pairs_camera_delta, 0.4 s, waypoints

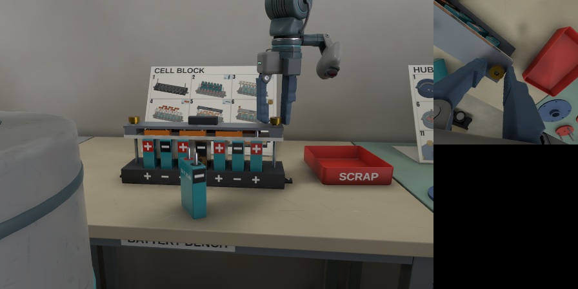R 151 -59 749, 0 97 25, 97 -6 22, 37. Base. Camera 1079, -1 -97 -25

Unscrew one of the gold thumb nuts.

position x=-3 y=+2 z=-6 rotation rx=-0.1 ry=+24.2 rz=+6.1 grip=-37 | base forward=+0 left=+0 turn_left=+0.0
